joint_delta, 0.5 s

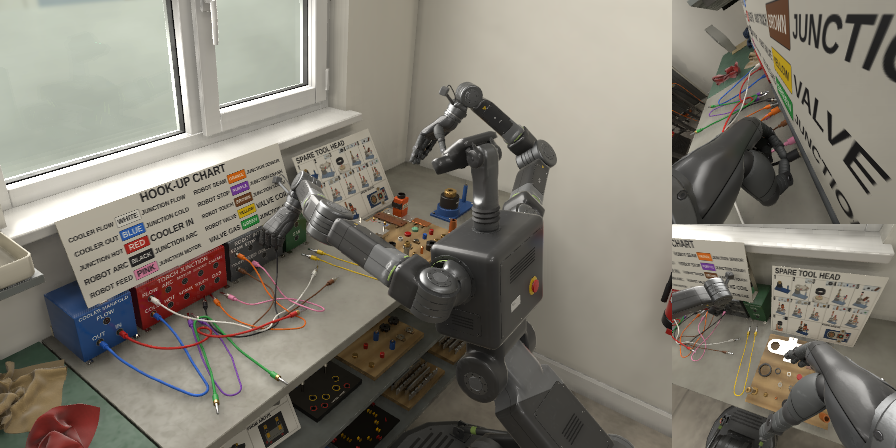R joints 144 72 -88 101 -58 95 -121, 396 -282 331, -27 55 -79, 94 -3 -34, 96, tips 15 -12 123, 21 106 124, 4 106 125, -13 107 122, -28 104 102. L joints 113 -1 -114 43 -99 99 -48, 682 125 78, 19 0 -98, 0 -100 0, 0, tips 17 -38 107, 19 -53 109, 7 -45 63, -10 -43 56, -22 -42 51. Torso joints 169. Base. Camera -430 1182 974, 56 -69 -47, -77 -64 2

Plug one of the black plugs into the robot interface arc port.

Rt500500500 L498498500494500500497510t501509500i499488498m500500508r500501507l500502506 B500500500
